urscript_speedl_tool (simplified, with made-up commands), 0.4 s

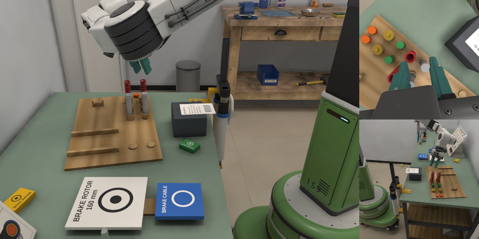R -125 369 997, 26 92 28, 86 -9 -50, 33. Base. Camera 558, 0 49 87, 100 0 0

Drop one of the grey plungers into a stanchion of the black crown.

speedl(in_tool([-0.120, -0.070, 0.024, 0.32, -0.30, -0.33]), a=5)
rq_move(164)
set_base([0.000, 0.000, 0.000])
